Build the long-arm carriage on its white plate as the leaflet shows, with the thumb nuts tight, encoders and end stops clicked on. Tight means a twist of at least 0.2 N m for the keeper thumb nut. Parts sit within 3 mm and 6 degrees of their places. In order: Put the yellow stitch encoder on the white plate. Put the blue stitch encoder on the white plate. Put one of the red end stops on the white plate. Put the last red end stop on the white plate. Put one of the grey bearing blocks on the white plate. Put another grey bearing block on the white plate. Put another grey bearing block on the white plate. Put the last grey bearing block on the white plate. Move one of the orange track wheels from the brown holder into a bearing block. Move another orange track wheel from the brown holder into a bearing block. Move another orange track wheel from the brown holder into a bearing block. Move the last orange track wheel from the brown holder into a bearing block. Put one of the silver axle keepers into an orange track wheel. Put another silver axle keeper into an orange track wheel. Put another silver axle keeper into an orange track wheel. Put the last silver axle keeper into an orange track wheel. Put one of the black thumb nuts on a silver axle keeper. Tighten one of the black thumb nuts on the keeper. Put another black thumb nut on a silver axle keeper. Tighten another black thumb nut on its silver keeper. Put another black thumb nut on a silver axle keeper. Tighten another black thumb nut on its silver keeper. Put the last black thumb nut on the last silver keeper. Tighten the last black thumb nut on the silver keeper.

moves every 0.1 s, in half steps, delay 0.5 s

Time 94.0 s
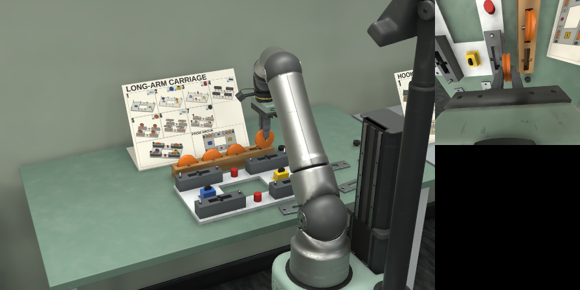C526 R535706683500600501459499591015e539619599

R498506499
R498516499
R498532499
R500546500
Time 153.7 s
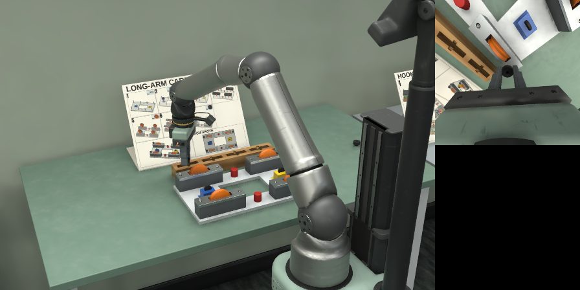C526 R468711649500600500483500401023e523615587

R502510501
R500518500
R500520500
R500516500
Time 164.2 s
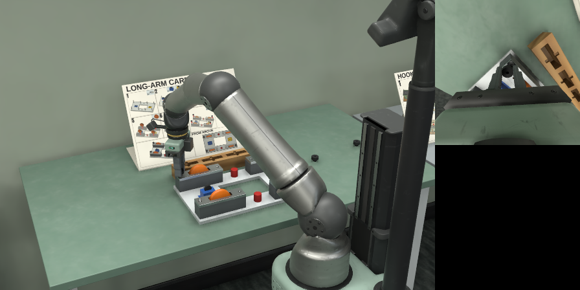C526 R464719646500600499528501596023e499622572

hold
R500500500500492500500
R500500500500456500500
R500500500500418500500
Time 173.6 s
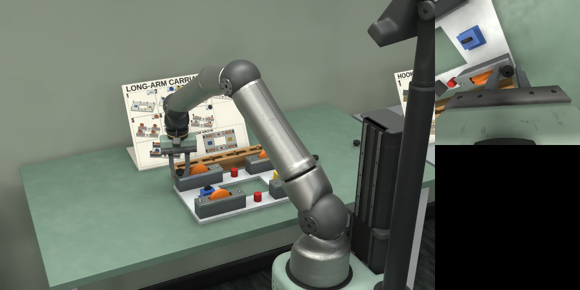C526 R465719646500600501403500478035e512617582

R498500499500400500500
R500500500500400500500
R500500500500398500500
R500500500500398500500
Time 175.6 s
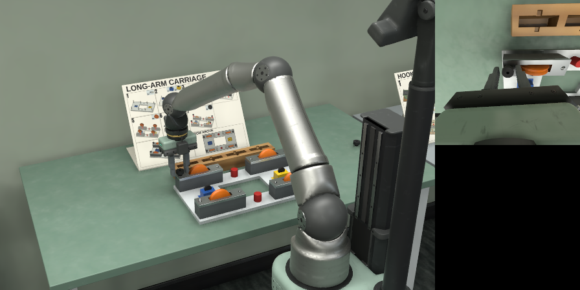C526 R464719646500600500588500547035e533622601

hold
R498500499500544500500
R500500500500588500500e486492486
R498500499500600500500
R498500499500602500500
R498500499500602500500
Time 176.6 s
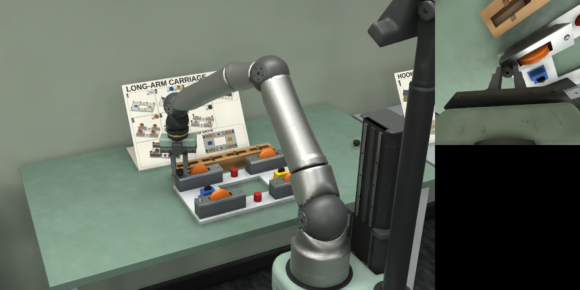C526 R465719646499600500599500486023e530621598

R498500499500602500500
R498500499500602500500e480498486
R497500501500600500500
R497500501500600500500
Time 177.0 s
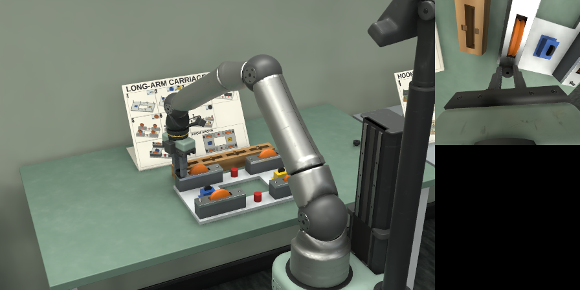C526 R465719646499600500560500420023e525618593

R497500501500602500500
R497500501500602500500
R499500502500602500500
R499500502500602500500
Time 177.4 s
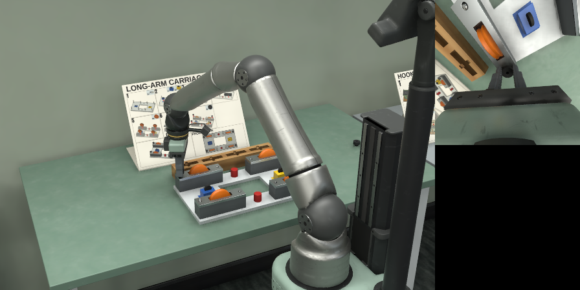C526 R465719646500600501486500401023e521617589

R499500502500600500500
R499500502500600500500
R499500502500602500500
R499500502500602500500e481504488
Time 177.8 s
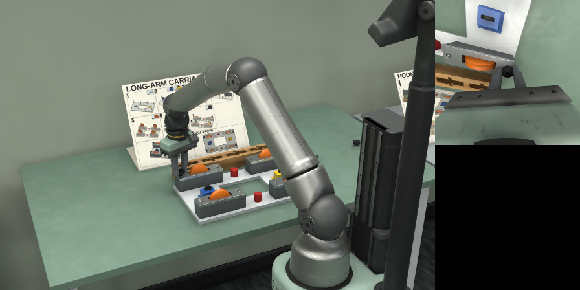C526 R465719646500600501420500440023e515617584

R500500500500602500500
R500500500500600500500
R500500500500600500500
R500500500500602500500
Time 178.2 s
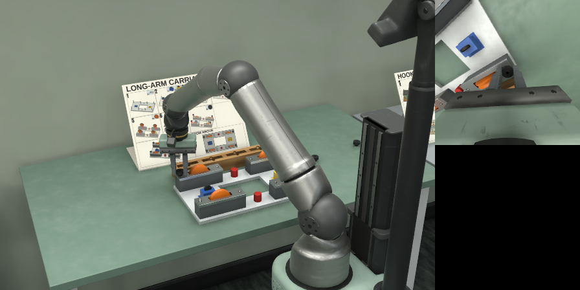C526 R465719646501600500401500514023e510618580

R500500500500602500500
R500500500500602500500
R500500500501596498500
R500500500501560498500
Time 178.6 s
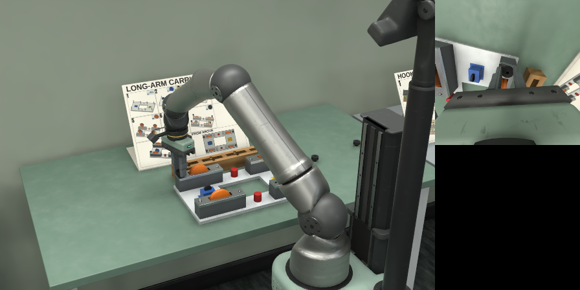C526 R464719646501600500439500580023e505619577

R501500498500522500500
hold
hold
R501500498500502500514
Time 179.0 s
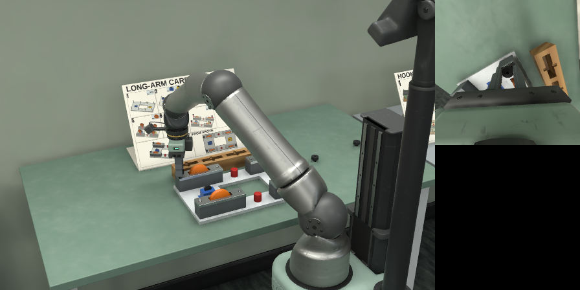C526 R464719646500600499512501599023e500621573

hold
hold
hold
R506484502500498500500
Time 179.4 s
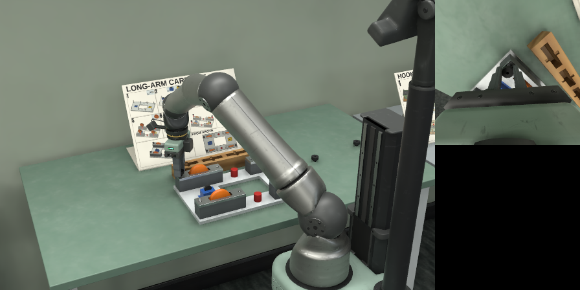C526 R464719646500600500529500596024e498622571

R513456505500494500500
R531446514500484500500
R557458525498472499500
R575476532498468499504
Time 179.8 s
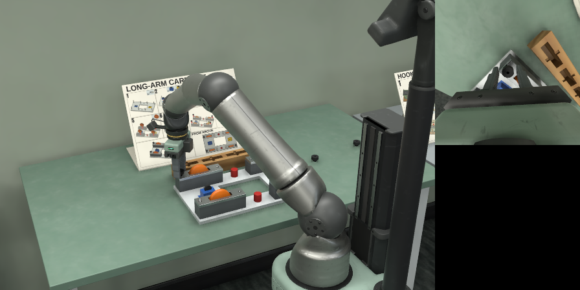C526 R464719646500600500529500596038e498622571

R583486535500466500500
R581490534500464500500e546482525
R583494535500464500500e545486527
R583496535500466500500e540492524
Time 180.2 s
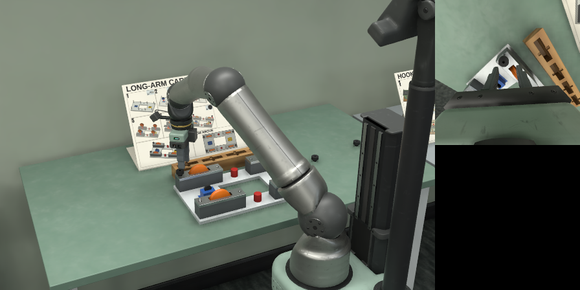C526 R469710648500600500520500598038e501618571

R581498534500466500500
R581500534500466500500
R583502535500466500500
R583504535500466500500
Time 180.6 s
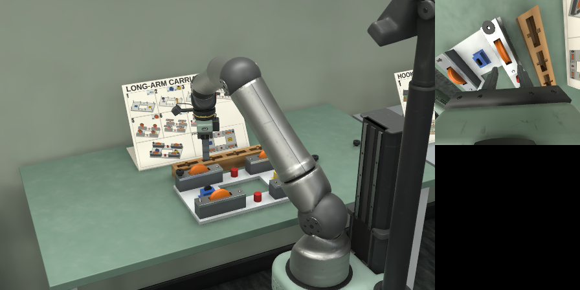C526 R488707656500600500493501600042e511614576

R583506535500466500500
R581506534500466500500
R581506534500464500500
R581508534500464500500
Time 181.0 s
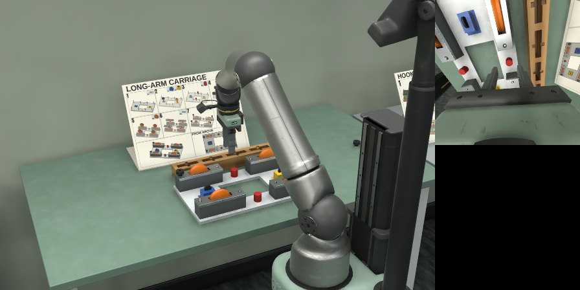C526 R506707664500600500467500594042e520613581

R583512535500466500500
R581512534500466500500
R581512534500466500500
R581514534502466501500
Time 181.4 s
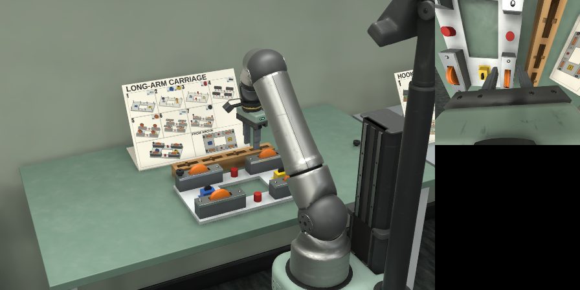C526 R525708672500600500443500582042e528613588

R581518534502466501500
R582520532500466500500
R579524534500466500500
R577528533501466498500
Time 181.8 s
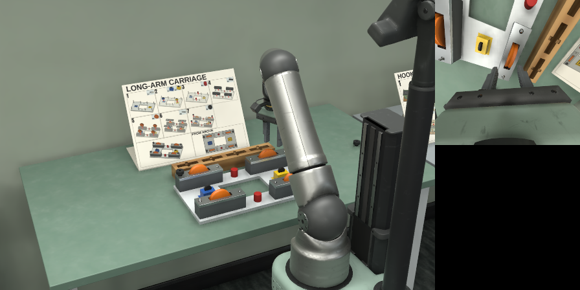C526 R543710680500600499423500564042e536616596

R575534532501464498500
R564540528502468501500
R549542522502474501500
R530532512500482500500
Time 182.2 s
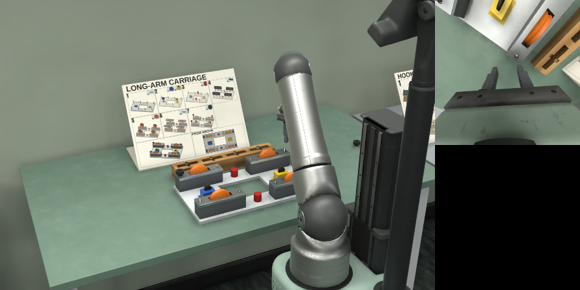C526 R561715687500600499409500541042e546622604

R511516504500492500500
hold
hold
hold
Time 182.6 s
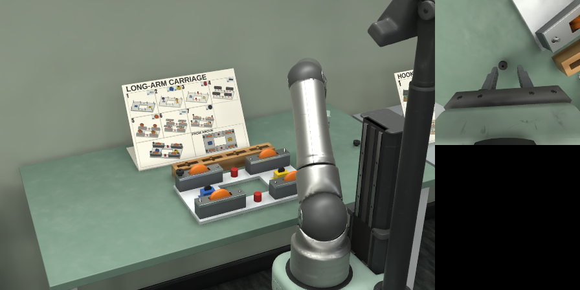C526 R577723694500600500401500517042e555630612

R500522500e507506505
R500542500
R500538500
R498524499
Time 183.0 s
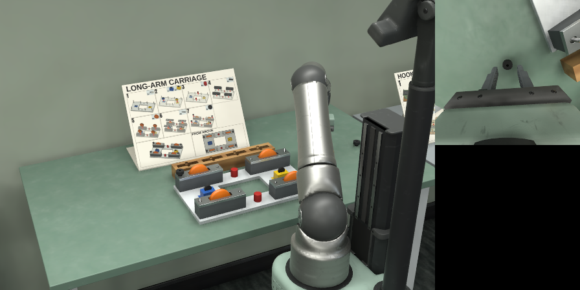C526 R579726695500600500401500511042e558633614

R500514500
R500508500
hold
R500502500
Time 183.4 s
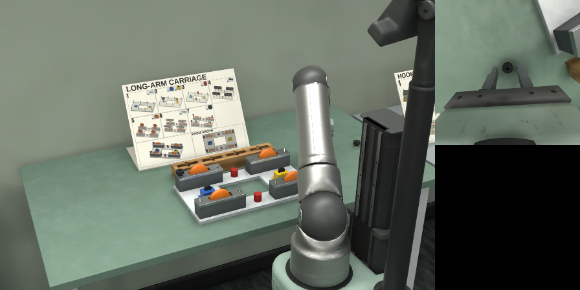C526 R579732695500600500401500511042e559635615

R499500502500500500460
R500500500500500500460
R500500500500500500460
R500500500500500500490
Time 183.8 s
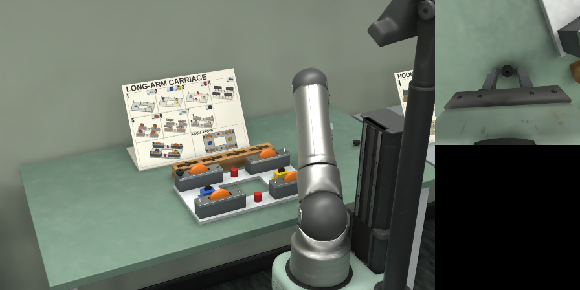C526 R579734695500600500401500511042e559636616

R500500500500500500490
R500500500500500500490
hold
hold
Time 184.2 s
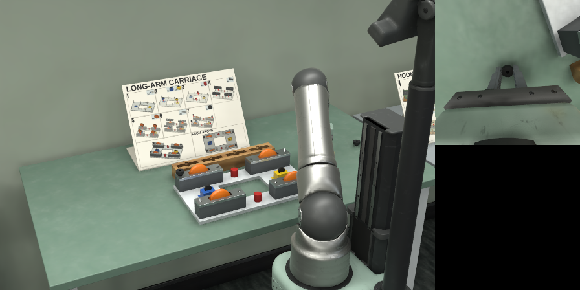C526 R579735695500600500401500511025e559636616

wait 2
R493472497500492500500
R481444493500484500500
R465436486500476500500
R452446481500472500500
R442450477500470500500
R438454478498468499500
R434460476498468499500
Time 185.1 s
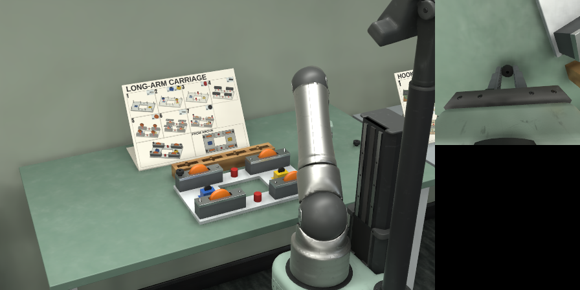C526 R578730695500600500400500507025e559635615

R435468474500470500500
R442484477500472500500
R453502483500476500500
R471506491
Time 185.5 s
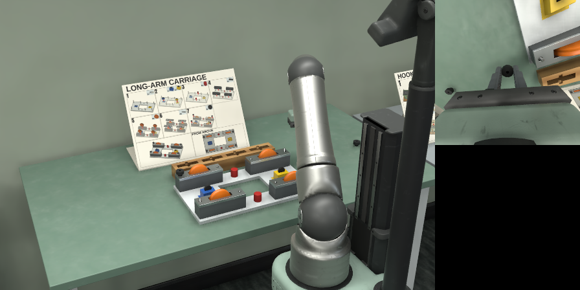C526 R567718690500600501401500485025e555625608

hold
R500500500499500502500
hold
hold
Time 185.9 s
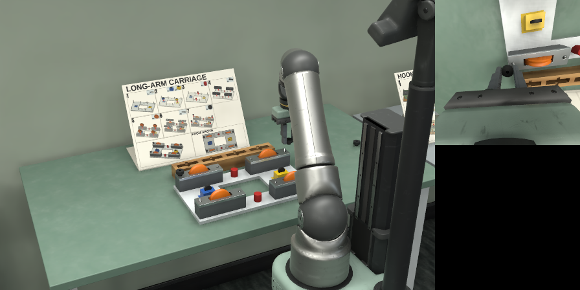C526 R553713685500600500407501463025e550619602

R500506500
R500512500
R500518500
R500520500
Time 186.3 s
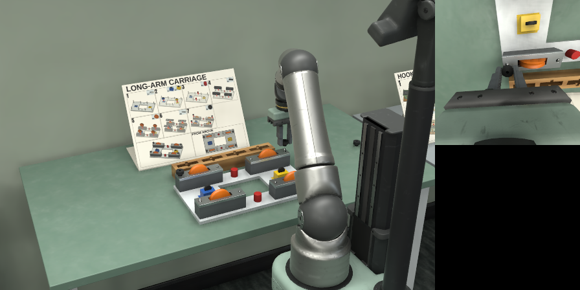C526 R551713684500600500409500460025e549618601

R500516500
R500508500
hold
R500500500
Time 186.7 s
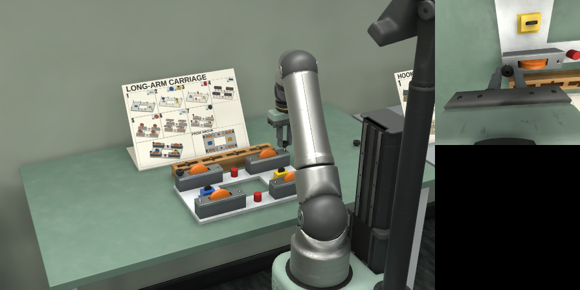C526 R551715684500600500408500460025e549619602

hold
hold
R500500500500540500500
R500500500500582500500
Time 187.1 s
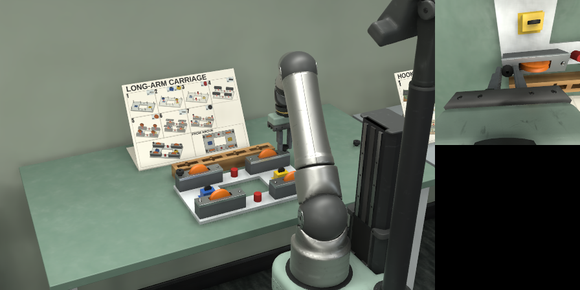C526 R551718684500600500408500460025e549620603

R500500500500594500500
R500500500500594500500
R500500500500596500500e479504498
R498500499500596500500
R498500499500594500500
R498500499500594500500
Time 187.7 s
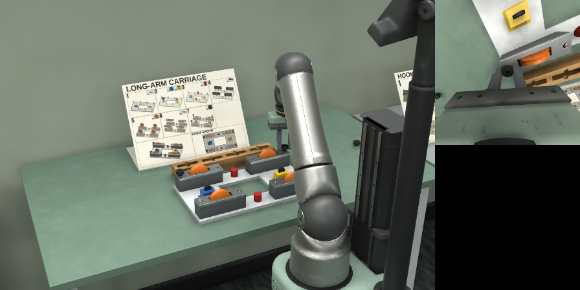C526 R551718684500600500400500499025e546620603

R498500499500596500500
R498500499500596500500
R498500499500594500500
R498500499500594500500
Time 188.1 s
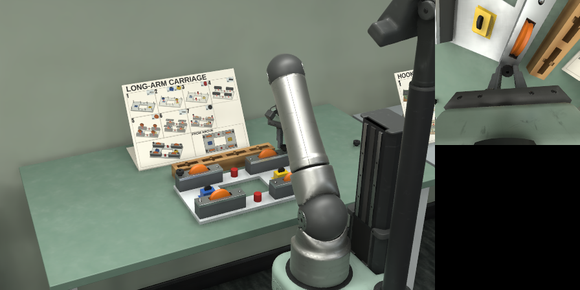C526 R551718684500600500426500567025e541621603

R498500499500594500500
R498500499500594500500
R498500499500596500500
R498500499500596500500
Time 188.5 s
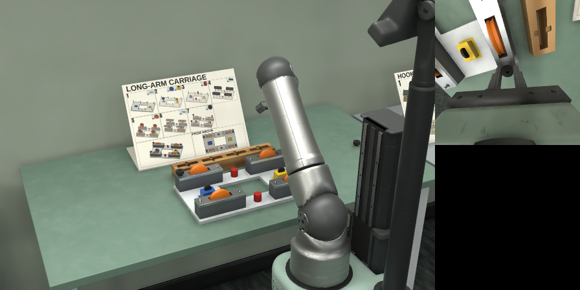C526 R551718684500600500490500600025e534623603

R497500501500594500500
R497500501500588500500
R497500501500554500500
R497500501500518500514
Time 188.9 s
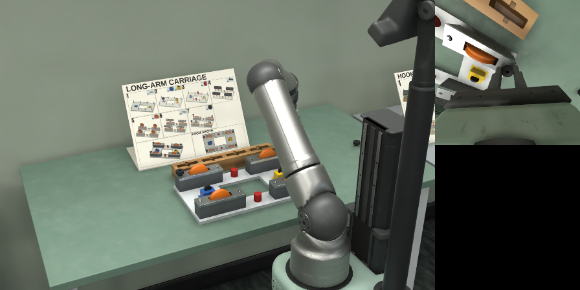C526 R551718684500600500560500580025e528626603

R497500501500502500510
hold
hold
R503500499500492500500
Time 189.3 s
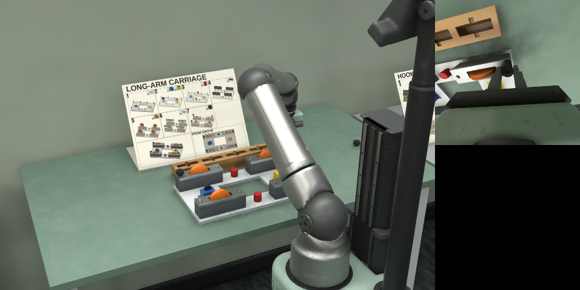C526 R551718684500600500597500525025e522630603

R501500498500456500500
R500500500500418500500
R502500501500402500500
R502500501500400500500
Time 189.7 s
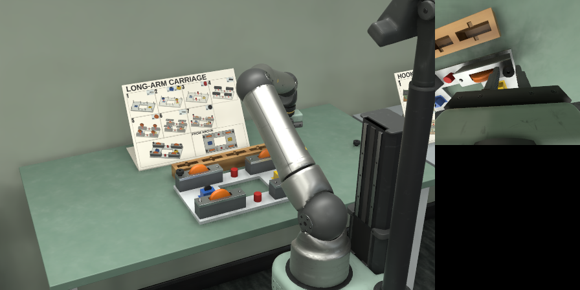C526 R551718684500600500597500522035e521631603

R501500498500400500500
R500500500500398500500e536482497
R500500500500398500500
R500500500500400500500
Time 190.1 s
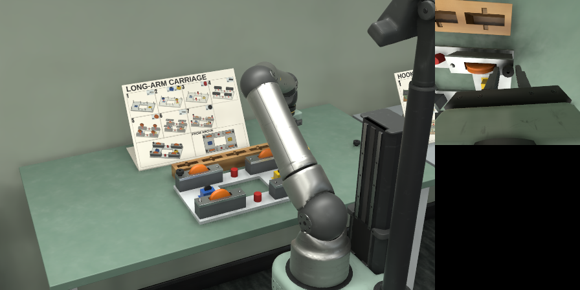C526 R551718684500600500579500561035e524629603

R498500499500400500500
R499500502500400500500
R502500501500400500500
R500500500500398500500
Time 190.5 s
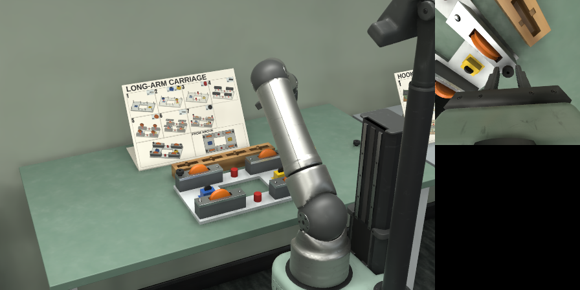C526 R551718684500600500513499599035e531625603

R500498500500400500500
R500500500498400499500
R500500500498400499500
R499500502500398500500
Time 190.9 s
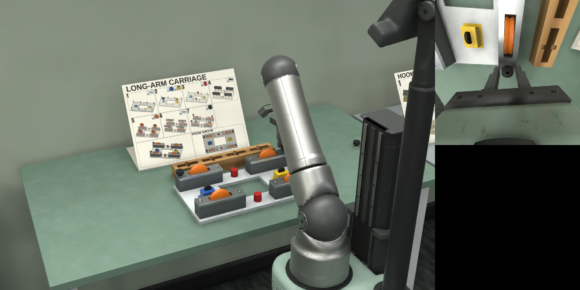C526 R551718684500600501439499579035e537622602

R500500500500400500500
R500500500500400500500
R500500500500398500500e535498503
R500500500500400500500
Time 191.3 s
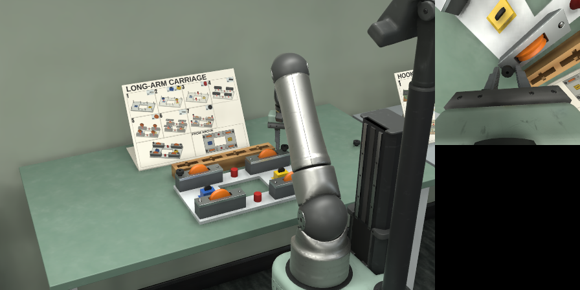C526 R551718684500600500401500513035e544621602

R500500500499400502500
R498500499500400500500
R500500500500400500500
R500500500500398500500
